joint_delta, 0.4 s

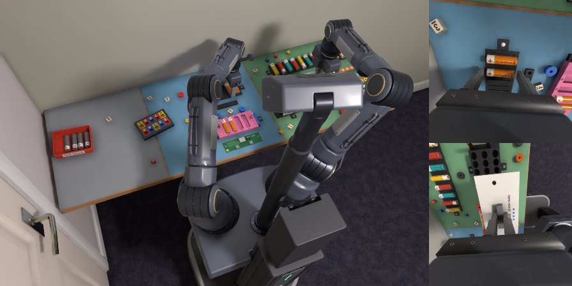R joints 45 3 31 97 -21 76 -100, 372 -382 197, 0 0 -100, -100 0 0, 13. L joints -30 70 5 49 -22 73 -49, 562 -107 27, 0 0 -100, -100 0 0, 74. Torso joints 429. Base. Camera -326 335 1202, 47 -21 -86, -35 -94 4

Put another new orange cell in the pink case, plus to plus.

R500500500500500500500488 L500500500499500501500476 B500500500
